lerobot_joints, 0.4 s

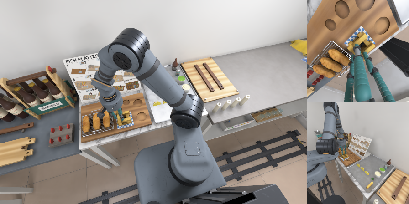R joints 14 -67 37 113 -10 36 44, 419 240 88, 0 -1 -100, 1 -100 1, 35. Torso joints 860. Base. Camera 8 150 801, 53 -15 -84, -27 -96 0
{"j1.pos": 13.9, "j2.pos": -67.5, "j3.pos": 36.9, "j4.pos": 112.7, "j5.pos": -9.8, "j6.pos": 36.1, "j7.pos": 44.5, "grip.pos": 27, "t1.pos": 860.1, "forward.pos": 0.0, "left.pos": 0.0, "turn_left.pos": 0.0}

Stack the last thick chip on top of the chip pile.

{"j1.pos": 20.4, "j2.pos": -68.6, "j3.pos": 28.8, "j4.pos": 120.8, "j5.pos": -9.8, "j6.pos": 35.9, "j7.pos": 39.1, "grip.pos": 27, "t1.pos": 860.1, "forward.pos": 0.0, "left.pos": 0.0, "turn_left.pos": 0.0}
